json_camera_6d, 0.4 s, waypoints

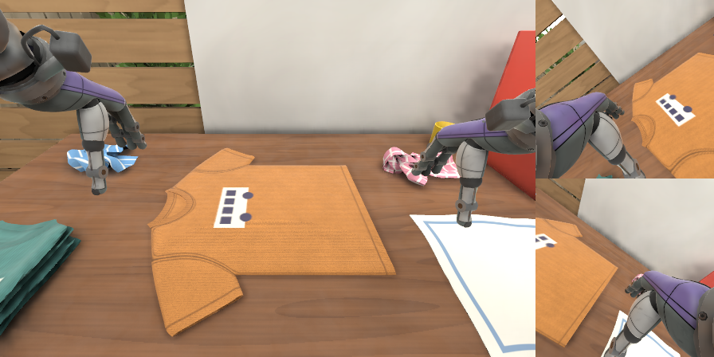R 261 18 382, 0 81 58, 0 -58 81, 96, tips 15 -12 123, 21 106 124, 4 106 125, -13 107 122. L -214 -26 366, 0 81 58, 0 58 -81, 96, tips 15 12 123, 21 -106 124, 4 -106 125, -13 -107 122. Base. Head 0 35. Camera 368, 0 -82 -58
{"right": {"position": [0.261, 0.018, 0.382], "rotation": [-1.000, 0.001, 0.000, -0.001, -0.580, 0.815], "gripper": 0.096, "thumb": [0.015, -0.012, 0.123], "index": [0.021, 0.106, 0.124], "middle": [0.004, 0.106, 0.125], "ring": [-0.013, 0.107, 0.122]}, "left": {"position": [-0.214, -0.026, 0.366], "rotation": [1.000, -0.001, 0.001, 0.001, 0.580, -0.815], "gripper": 0.096, "thumb": [0.015, 0.012, 0.123], "index": [0.021, -0.106, 0.124], "middle": [0.004, -0.106, 0.125], "ring": [-0.013, -0.107, 0.122]}, "base": [0.000, 0.000, 0.000], "head": [-0.001, 0.618]}

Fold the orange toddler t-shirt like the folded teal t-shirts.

{"right": {"position": [0.241, 0.029, 0.383], "rotation": [-1.000, 0.001, 0.000, -0.001, -0.580, 0.815], "gripper": 0.080, "thumb": [0.015, -0.001, 0.124], "index": [0.021, 0.092, 0.126], "middle": [0.004, 0.093, 0.125], "ring": [-0.013, 0.094, 0.122]}, "left": {"position": [-0.204, -0.008, 0.366], "rotation": [1.000, -0.001, 0.001, 0.001, 0.580, -0.815], "gripper": 0.080, "thumb": [0.015, 0.001, 0.124], "index": [0.021, -0.092, 0.126], "middle": [0.004, -0.093, 0.125], "ring": [-0.012, -0.094, 0.122]}, "base": [0.000, 0.000, 0.000], "head": [-0.001, 0.618]}
